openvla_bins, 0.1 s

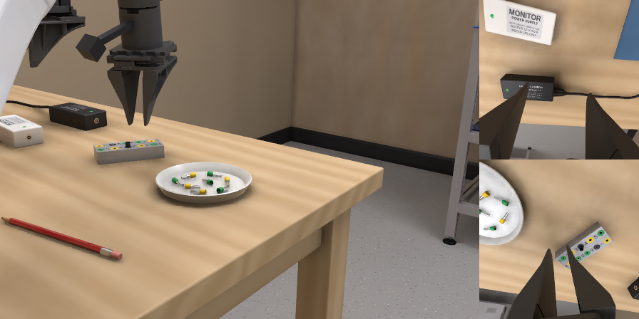R -142 -60 763, 1 92 40, -99 -5 16, 20. L -387 -182 977, -1 95 31, -70 -23 68, 75. Camera 264, 1 -95 -32

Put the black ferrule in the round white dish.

124 130 136 129 126 126 69 128 128 128 128 128 128 255
